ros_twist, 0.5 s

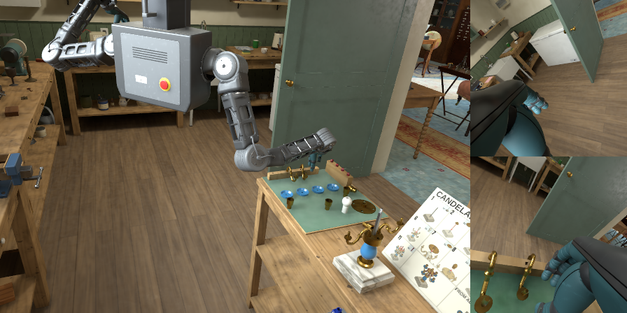R 376 -526 109, 5 3 -100, 95 29 6, 32, tips 15 24 124, 24 71 125, 6 71 125, -10 40 66. L 325 501 572, 0 0 -100, -100 0 0, 96, tips 15 12 123, 21 -106 124, 4 -106 125, -13 -107 122. Base. Camera -1062 -793 861, 81 37 -46, 44 -89 6

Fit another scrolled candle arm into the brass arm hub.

right_twist: {linear: {x: 0.007, y: 0.006, z: -0.001}, angular: {x: 0.00, y: -0.04, z: 0.03}}
right_gripper: {position: 0.032}
right_thumb: {thumb_x: 0.000, thumb_y: 0.000, thumb_z: 0.000}
right_index: {index_x: 0.000, index_y: 0.000, index_z: 0.000}
right_middle: {middle_x: 0.000, middle_y: 0.000, middle_z: 0.000}
right_ring: {ring_x: 0.000, ring_y: 0.000, ring_z: 0.000}
left_twist: {linear: {x: 0.000, y: 0.000, z: 0.000}, angular: {x: 0.00, y: 0.00, z: 0.00}}
left_gripper: {position: 0.096}
left_thumb: {thumb_x: 0.000, thumb_y: 0.000, thumb_z: 0.000}
left_index: {index_x: 0.000, index_y: 0.000, index_z: 0.000}
left_middle: {middle_x: 0.000, middle_y: 0.000, middle_z: 0.000}
left_ring: {ring_x: 0.000, ring_y: 0.000, ring_z: 0.000}
cmd_vel: {linear: {x: 0.000, y: 0.000}, angular: {z: 0.000}}
